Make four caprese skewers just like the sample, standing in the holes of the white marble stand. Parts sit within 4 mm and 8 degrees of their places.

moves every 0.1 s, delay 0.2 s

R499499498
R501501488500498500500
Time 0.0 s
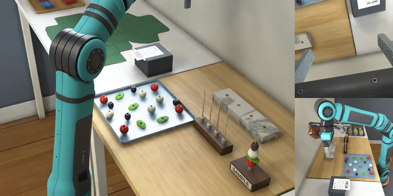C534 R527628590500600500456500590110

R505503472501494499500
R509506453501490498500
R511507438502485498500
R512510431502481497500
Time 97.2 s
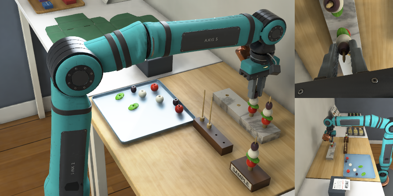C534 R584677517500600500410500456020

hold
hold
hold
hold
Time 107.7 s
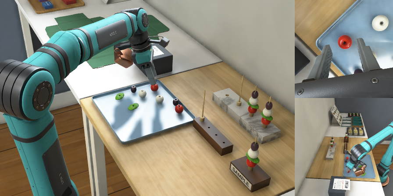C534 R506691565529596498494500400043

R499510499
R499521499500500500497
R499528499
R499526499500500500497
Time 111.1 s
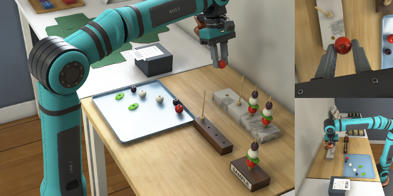C534 R565663540514596475414500449027

R521497491
R510498495
R503498498500500500500
R500499499
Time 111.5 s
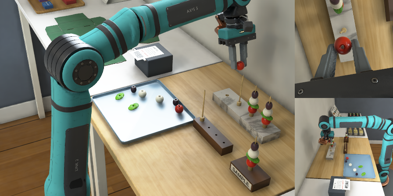C534 R575662536513596474410500456027

hold
hold
hold
R503502492
R506505486
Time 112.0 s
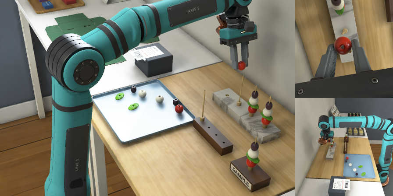C534 R575662536513596474410500456027

R506509486
R503511491
R501517497
R500524499
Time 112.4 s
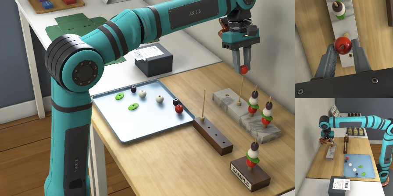C534 R577665533513596474410500456027

R500533499
R499540499
R499544499
R499545500
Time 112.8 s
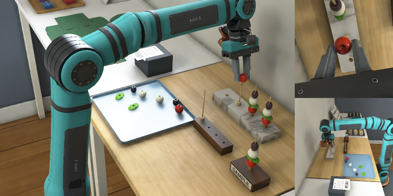C534 R577675532513596474410500456027

R499540500
R499533499
R499520499
R499509499
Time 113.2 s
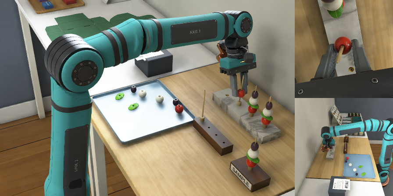C534 R577689533513596474410500456027

hold
hold
R499499499500500500514
hold
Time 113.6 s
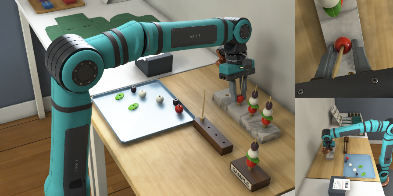C534 R577691532513596474410500456027

hold
hold
R499499500
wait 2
R500482499
R500464499
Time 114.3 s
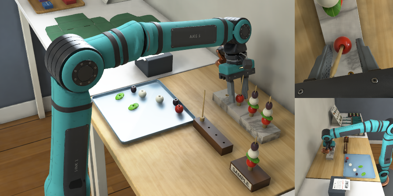C534 R577691533513596474410500456041

R499444499
R497436499
R490440500
R480451500
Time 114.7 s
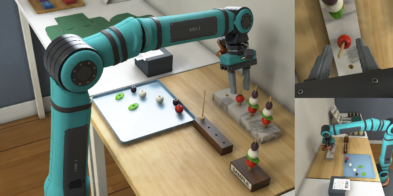C534 R576677532513596474410500456041

R462471501500502500500
R446489501501504500500
R435507501503511501500
R431517501505518502500
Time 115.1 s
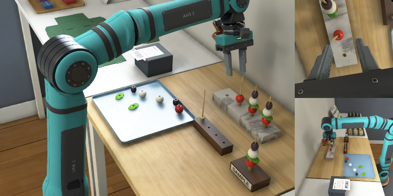C534 R567665533512596474410500457041

R431524502506527502500
R432527502508532503500
R432528502509536502500
R432529501510538501500
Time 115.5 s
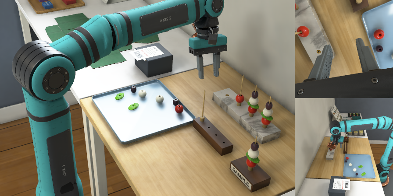C534 R544672534505597477402501481041

R432529501510539500500
R432528502511539499500
R431526502510538498500
R431524502510536497500
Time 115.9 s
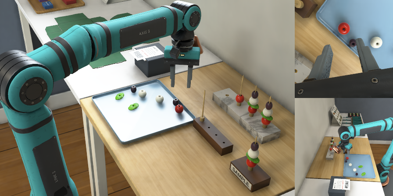C534 R522682536498599488403501524041

R431521502508531497500
R434518502507526497500
R444512502505518498500
R456507501
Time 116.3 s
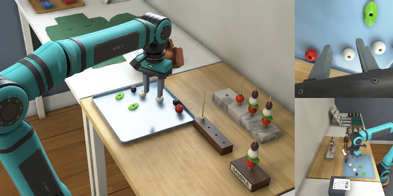C534 R500689537500600497418501558041

R473502501
R486500500501502501500
R495499500500501501500
hold
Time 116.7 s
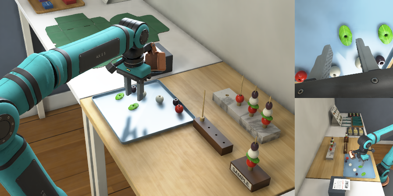C534 R489691537501600500424501565041

hold
R500511500
R500523500500500500497
R499532500
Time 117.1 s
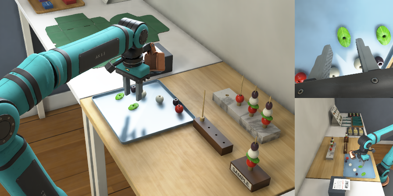C534 R488692537500600500424500565041

R499530500500500500497
R499520500
R499510500501500500497
hold
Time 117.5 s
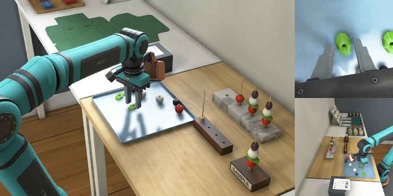C534 R488702538500600499424500565035

R499499499
hold
R499499499500500500497
R499499499500500500496
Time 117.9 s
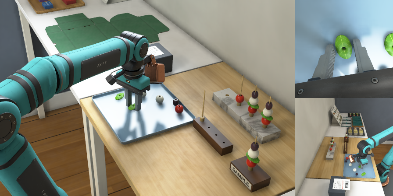C534 R488702538500600500424500565032

R499499500500500500497
hold
R499499500500500500497
hold
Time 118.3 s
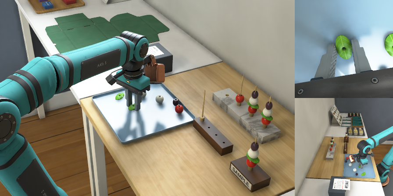C534 R488702538500600500424500565027

hold
hold
R501486499500498499500
R504473499500496499500
R517461499500492500500
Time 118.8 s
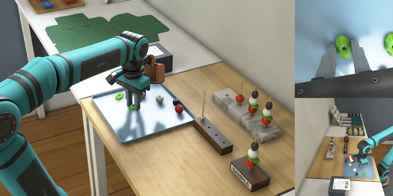C534 R488702538500600500424500565026

R531458498500488500500
R546460498500482500500
R555463497500478500500
R560467497500475500500
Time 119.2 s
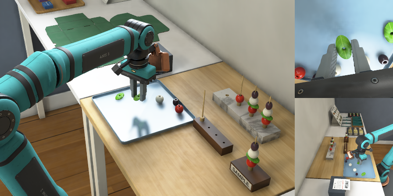C534 R497689537500600500417500555026

R562470496499473500500
R564472496499472499500
R564473496500471499500
R565475496500470499500
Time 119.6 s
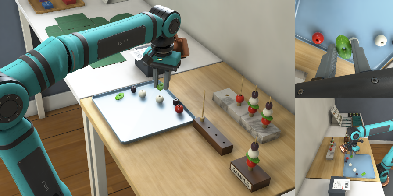C534 R517679536499600500404499528026

R565477496500470499500
R566479496499471499500
R566481496500472499500
R567483497500474499500
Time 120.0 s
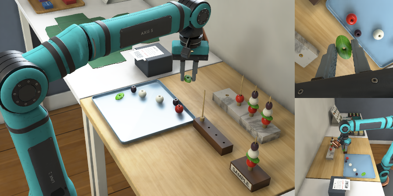C534 R539671534500600500400500495026

R567485496500475500500
R565487496499479500500
R562489496499482500500
R552493497500488499500
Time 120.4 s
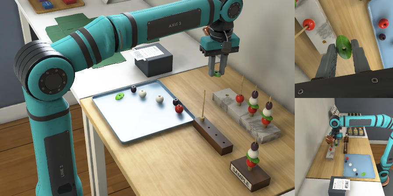C534 R561666533499600500406499466026

R540496498500493499500
R523498498
hold
hold
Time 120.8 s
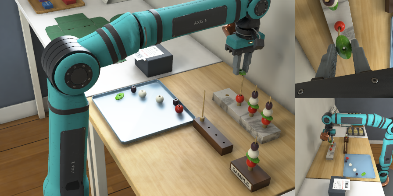C534 R576664532500600500410500456026

hold
hold
R500503500
R500507500
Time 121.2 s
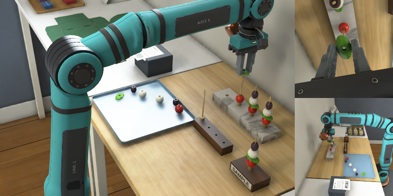C534 R577664532500600500410500456026

R499512499
R499515499
R499522499
R499530500
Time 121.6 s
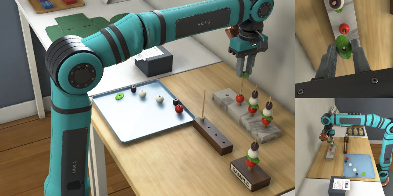C534 R577668532500600500410500456026

R499536500
R499538500
R499533499
R499527499
